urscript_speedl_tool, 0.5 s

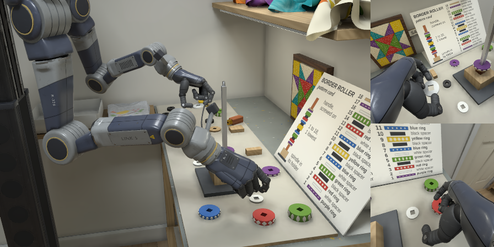R 125 472 796, 25 88 40, 85 0 -53, 39, tips 15 10 115, 15 84 116, 6 43 74, -10 40 66, -22 39 59. L 24 375 1130, 14 88 -45, -99 16 1, 19, tips 17 -23 107, 17 -69 108, 7 -44 68, -10 -42 60, -22 -41 55. Base. Camera 544, -2 35 94, 100 5 0

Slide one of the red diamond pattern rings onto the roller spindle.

speedl(in_tool([-0.058, 0.053, 0.001, -0.26, 0.01, 0.51]), a=5) # right
rq_move(152) # right
set_thumb([0.000, 0.000, 0.000]) # right
set_index([0.000, 0.000, 0.000]) # right
set_middle([0.000, 0.000, 0.000]) # right
set_ring([0.000, 0.000, 0.000]) # right
set_little([0.000, 0.000, 0.000]) # right
speedl(in_tool([0.198, -0.075, -0.034, -0.03, 0.00, -0.33]), a=5) # left
rq_move(246) # left
set_thumb([0.001, -0.005, -0.001]) # left
set_index([0.000, 0.004, -0.001]) # left
set_middle([0.000, 0.000, -0.006]) # left
set_ring([0.000, -0.003, -0.005]) # left
set_little([-0.002, -0.004, -0.005]) # left
set_base([0.000, 0.000, 0.000])
